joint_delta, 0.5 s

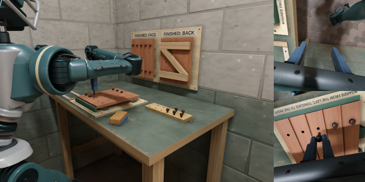R joints 89 40 -78 113 -86 101 -77, 404 -137 110, 0 0 -100, 50 87 0, 14. L joints 91 37 -77 131 -81 100 -32, 303 104 115, 1 0 -100, -80 61 0, 61. Torso joints 308. Base. Camera -481 -709 361, 91 32 -26, 33 -94 -1

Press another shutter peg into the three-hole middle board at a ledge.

R482505491517483486509486 L500500500500501500500500 B500500500
